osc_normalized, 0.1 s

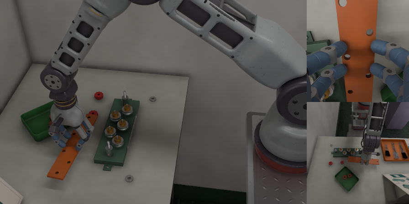R 816 -45 78, 0 1 -100, 99 -12 0, 31, tips 18 -22 145, 18 25 146, -18 25 146, -18 -24 146. Base. Camera 441 735 972, 13 -73 -67, -99 -16 -2

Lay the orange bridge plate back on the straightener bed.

[-0.063, -0.077, 0.040, 0.006, 0.012, 0.024, 0.75, 0.000, 0.000, 0.000, 0.000, 0.000, 0.000, 0.000, 0.000, 0.000, 0.000, 0.000, 0.000, 0.000, 0.000, 0.000]
